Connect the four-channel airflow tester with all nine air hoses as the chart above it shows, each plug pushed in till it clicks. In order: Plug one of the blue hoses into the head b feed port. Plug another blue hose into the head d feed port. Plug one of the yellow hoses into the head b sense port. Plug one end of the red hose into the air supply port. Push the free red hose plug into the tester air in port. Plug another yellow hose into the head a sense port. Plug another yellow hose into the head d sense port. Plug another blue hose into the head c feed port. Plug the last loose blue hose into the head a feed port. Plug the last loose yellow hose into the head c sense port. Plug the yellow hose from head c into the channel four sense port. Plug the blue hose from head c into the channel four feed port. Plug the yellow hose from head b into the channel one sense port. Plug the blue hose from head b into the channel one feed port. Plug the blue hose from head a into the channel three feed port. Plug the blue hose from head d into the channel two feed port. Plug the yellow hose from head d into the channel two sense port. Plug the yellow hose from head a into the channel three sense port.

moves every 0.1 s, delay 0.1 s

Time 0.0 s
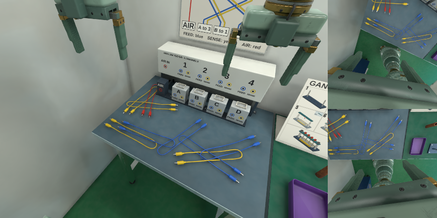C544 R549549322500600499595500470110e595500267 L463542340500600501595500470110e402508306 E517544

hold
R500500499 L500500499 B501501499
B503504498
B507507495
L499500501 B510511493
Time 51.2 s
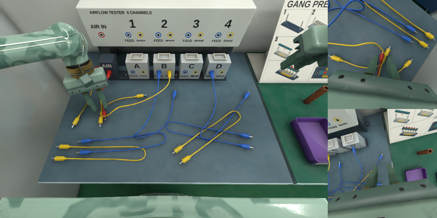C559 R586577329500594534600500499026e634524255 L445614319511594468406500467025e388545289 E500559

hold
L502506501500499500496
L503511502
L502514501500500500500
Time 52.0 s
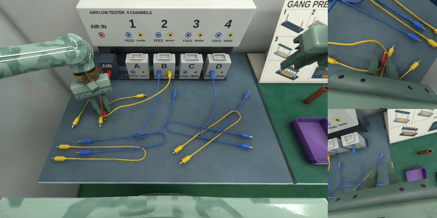C559 R586577329500594534600500499026e634524255 L447622320512594467406500467021e390550290 E500559

L512503504
L513504504
L510505503
L505505500
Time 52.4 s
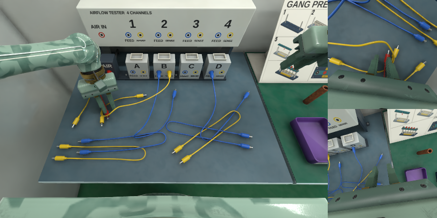C559 R586577329500594534600500499026e633524256 L451622323511594468406500467022e394550293 E500559

hold
hold
hold
L497506497
L493508494500501499500
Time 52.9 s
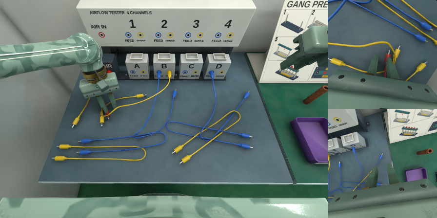C559 R586577329500594534600500499026e634524256 L451622323511594468406499467021e394550293 E500559

L491509493
L490511492
L492511493
hold
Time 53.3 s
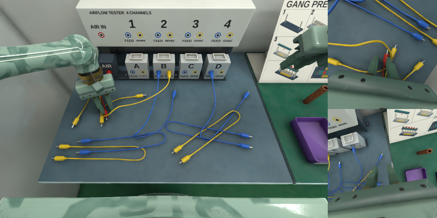C559 R586577329500594534600500499026e634524256 L449623322511594469405500468021e392550292 E500559

hold
hold
L499504497499500499496
L499498498499499499500
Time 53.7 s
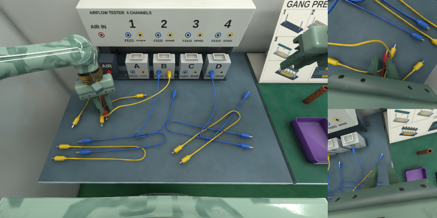C559 R586577329500594534600500499026e633524256 L448623322511594468405500468020e392550292 E500559

L496497498
L493498497
L494499497500500500500
hold
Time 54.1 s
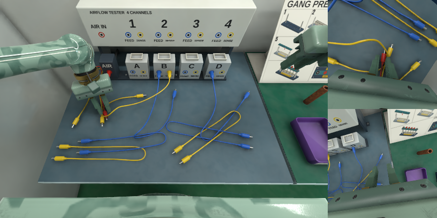C559 R586577329500594534600500499026e634524255 L447622320512594468406500467017e390549290 E500559

L500504500
L501507500
L500505499
L500502499
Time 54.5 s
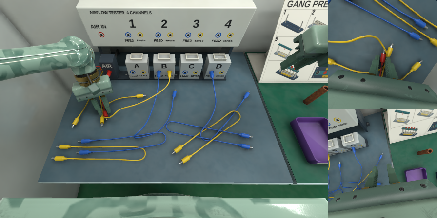C559 R586577329500594534600500499026e634524255 L446624320511594468406500467017e390550290 E500559

hold
hold
hold
hold
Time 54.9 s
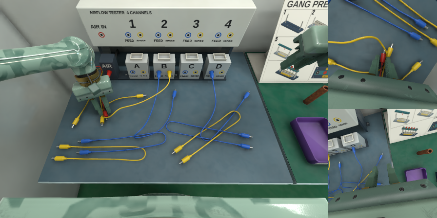C559 R586577329500594534600500499026e634524255 L446624320511594468406500467017e391550290 E500559

L499500499500500500482
L499499500
L500498501
L502497502
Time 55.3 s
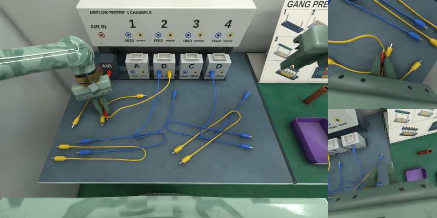C559 R586577329500594534600500499026e634524255 L446623321511594467406500467011e390550290 E500559

L507497504
L512499506
L513501506
L511503504
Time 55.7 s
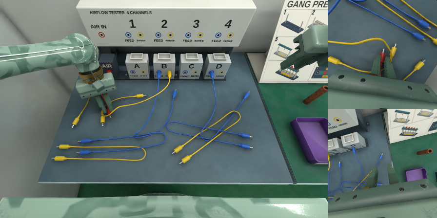C559 R586577329500594534600500499026e634524255 L450623323511594467406500467011e393550292 E500559

L506502502
hold
hold
hold
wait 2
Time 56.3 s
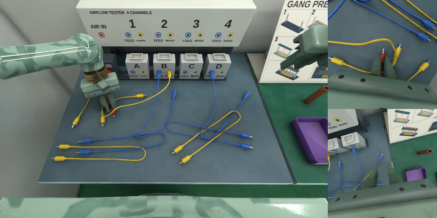C559 R586577329500594534600500499026e634524255 L452623323511594468406500467011e395551294 E500559

L501503498500500500510
L502506497
L502506497
hold
hold
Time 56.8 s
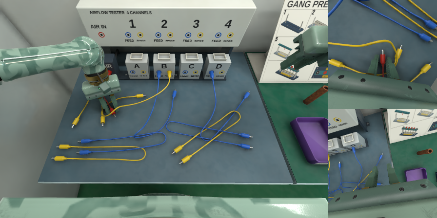C559 R586577329500594534600500499026e634524255 L453625323511594467406500467021e396552294 E500559

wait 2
L499499500500500500478
hold
L500500499
hold
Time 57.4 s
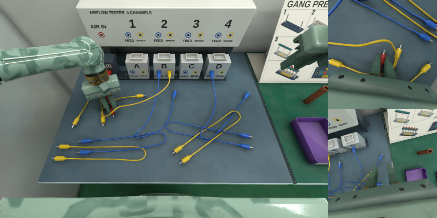C559 R586577329500594534600500499026e634524255 L452625323511594468406500467011e396552293 E500559

L499495501
L497485503500499500500
L496480504500495500500
L497483504500488500500
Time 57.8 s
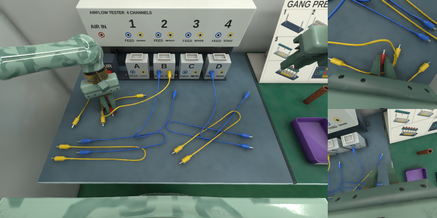C559 R586577329500594534600500499026e634524255 L452623323512594468406500466011e395550293 E500559

L498487504500483500500
L499488503500482500500
L498487503500482500500
L498487504500483500500e491489495
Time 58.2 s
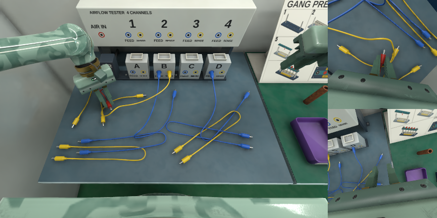C559 R586577329500594534600500499026e634524255 L451616325518594471416500446011e391547291 E500559

L498487504500482500500
L499488503500482500500
L498488503500482500500
L498488504500482500500
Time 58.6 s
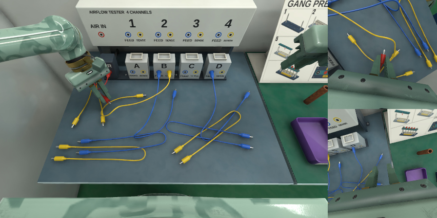C559 R586577329500594534600500499026e634524255 L450610327526594478436500423011e386542288 E500559

L498487504500482500500
L498487504500482500500
L498484503500485500500
L499478501500490500500
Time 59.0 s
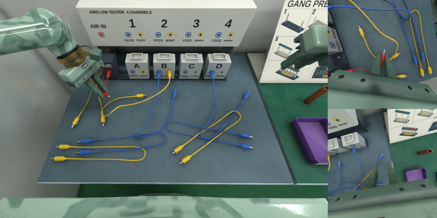C559 R586577329500594534600500499026e634524255 L449605328531594485456500410011e383539285 E500559

L500477500500491500500
L501481501499487500500
L500484502499483500500
L500485503500481500500
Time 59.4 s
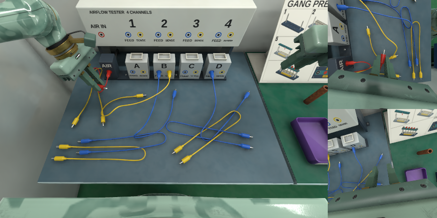C559 R586577329500594534600500499026e634524255 L449595329533594492476500403011e380534282 E500559

L500486503500482500500e495490494
L500486504500482500500e497488495
L500486506500482500500
L500487507500482500500
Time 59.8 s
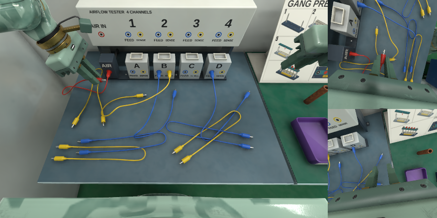C559 R586577329500594534600500499026e634524255 L449590331534594500501500400011e379531280 E500559

L499488508500482500500
L499488510500482500500
L499489510500481500500
L499490511501481500500
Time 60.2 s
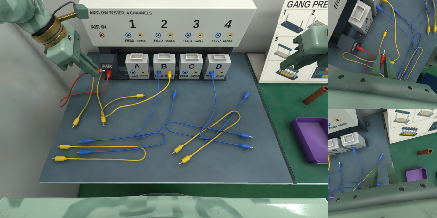C559 R586577329500594534600500499026e634524255 L449586335533594509528499404012e379528280 E500559

L498492512501482500500
L498492513500482500500
L498493514500482501500
L498494514500482501500
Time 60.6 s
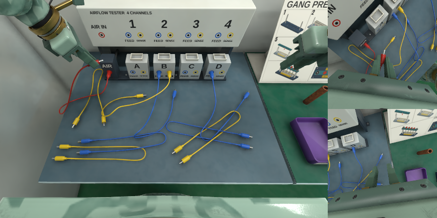C559 R586577329500594534600500499026e634524255 L448582340529594518554500416012e380525280 E500559

L498495514500481500500
L498496514500482500500e507491506
L498496514501482500500e508489506
L498497514501481500500
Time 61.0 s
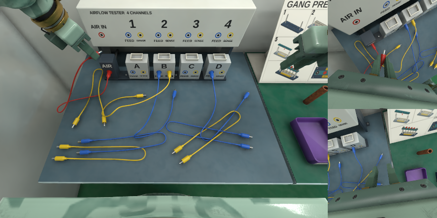C559 R586577329500594534600500499026e634524255 L447579346523594525575500434012e383522283 E500559

L498498514500482500500
L498500514500482500500
L498501514500482501500
L499501514500482501500
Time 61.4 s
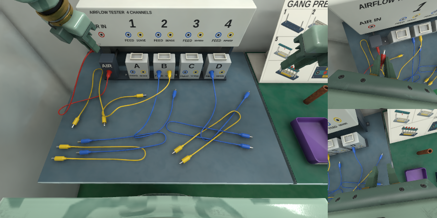C559 R586577329500594534600500499026e634524255 L447579353515594531590500457012e387518286 E500559

L499502514500482500500
L498504513501482500500
L498506515501483500500
L499508519500485500500
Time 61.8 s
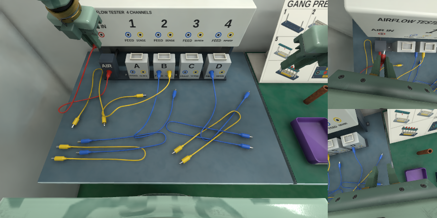C559 R586577329500594534600500499026e634524255 L446580360504594534599500487012e394516291 E500559

L500508517500490500500
hold
L499500501501499500500
hold
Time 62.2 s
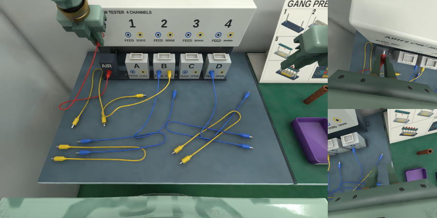C559 R586577329500594534600500499026e634524255 L446583365500594534600500499012e397517294 E500559

hold
hold
hold
hold
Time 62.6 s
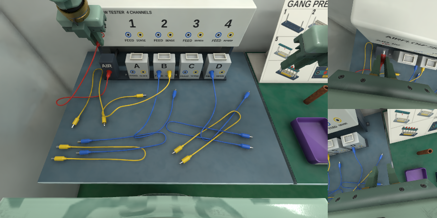C559 R586577329500594534600500499026e634524255 L445583365500594535600500499012e397517294 E500559

hold
L500499504
L500498507500499500500
L500498508
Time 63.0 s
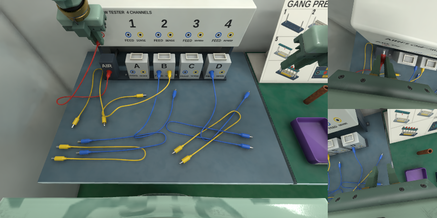C559 R586577329500594534600500499026e634524255 L445583367500594534600500499012e398518295 E500559

L500499508
L500500508
L500499508
L500499509
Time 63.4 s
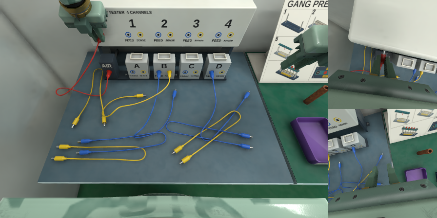C559 R586577329500594534600500499026e634524255 L446583370500594534600500500012e400518296 E500559

L500500511
L500500510
L499500510
hold
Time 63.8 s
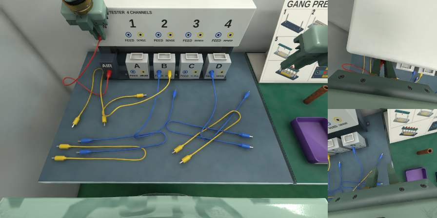C559 R586577329500594534600500499026e634524256 L446583373500594533600500500011e402519298 E500559

hold
L499500504
L499500501
hold
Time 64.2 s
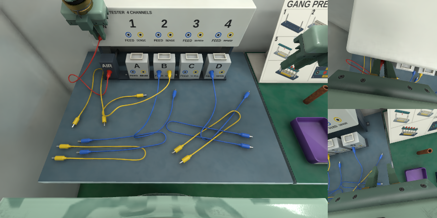C559 R586577329500594534600500499026e634524256 L446583373500594534600500500011e402519298 E500559

L500500501
hold
hold
hold
hold
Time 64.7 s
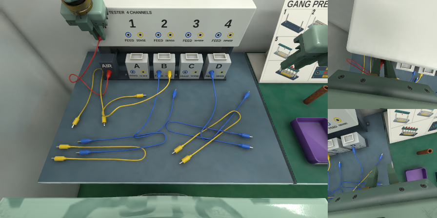C559 R586577329500594534600500499026e634524255 L446583373500594534600500500011e402519298 E500559

hold
hold
L500500501501500500514
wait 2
L500499499
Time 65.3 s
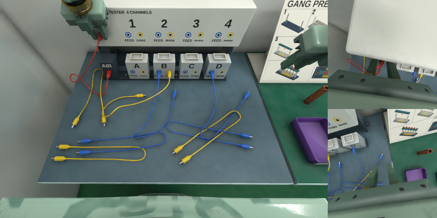C559 R586577329500594534600500499026e634524255 L446583373500594535600500500025e402519297 E500559

L500498498
L500489493
L500479486500501500500
L500479482500507500500e487486488
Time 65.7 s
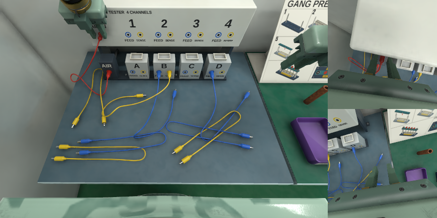C559 R586577329500594534600500499026e634524255 L446580371500594535600500500025e401518297 E500559

L501487482500515500500
L501493483499519500500
L501496483499519500500
L502496482500519500500
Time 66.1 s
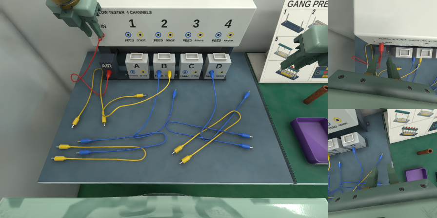C559 R586577329500594534600500499026e634524255 L446575363508594534598500478025e395515292 E500559

L502497482500519500500
L501498482499519500500
L501499482499518500500
L501499482500518500500
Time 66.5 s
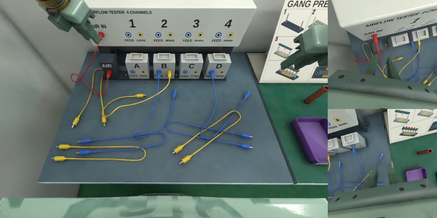C559 R586577329500594534600500499026e634524255 L447574356517594530587500451025e388518287 E500559

L502499482500519499500
L501501482500519499500
L501502482499519500500
L501503482499519500500
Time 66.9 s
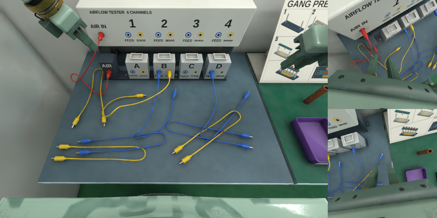C559 R586577329500594534600500499026e634524255 L447574348525594525570500428025e383521283 E500559

L501504482500519500500
L501507482500519500500
L501507483500519500500
L501509483499519500500
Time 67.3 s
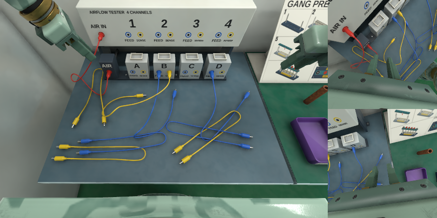C559 R586577329500594534600500499026e634524255 L448576340531594516546500411025e380524280 E500559

L501509484500519500500e497504497
L501509485500518500500
L500510484500519500500
L500511484499519500500
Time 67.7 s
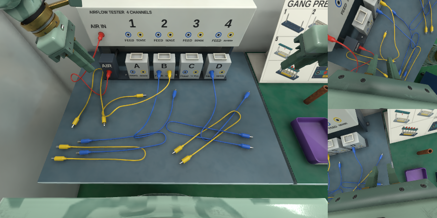C559 R586577329500594534600500499026e634524255 L448580334534594507520500402025e378526279 E500559

L500510485499519500500
L500510485500519500500
L500511485500519500500
L500511485500519500500
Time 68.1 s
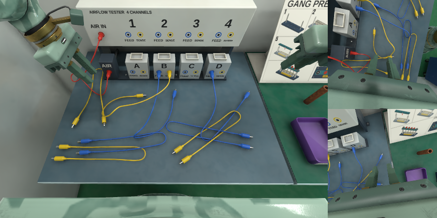C559 R586577329500594534600500499026e634524255 L448585327534594497491500400025e377530278 E500559

L500511485500519500500
L500512486500519500500
L499513487500519500500
L499513488500519500500
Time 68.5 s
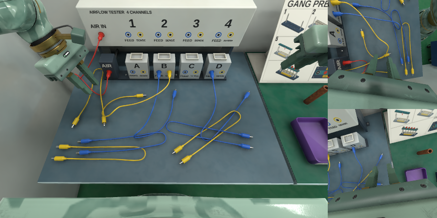C559 R586577329500594534600500499026e634524255 L448591321532594487463500407025e377533279 E500559

L499514488500519500500
L499514490500519500500
L499514492500519500500e505504506
L499515493500518500500
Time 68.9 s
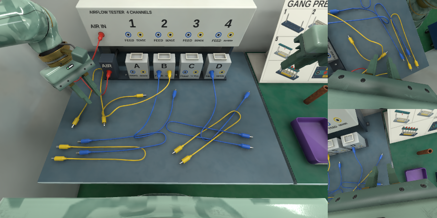C559 R586577329500594534600500499026e634524255 L448597317527594479437500422025e379536280 E500559

L499516494500518500500
L499517496500519500500
L499516497500519500500
L498516498500519500500
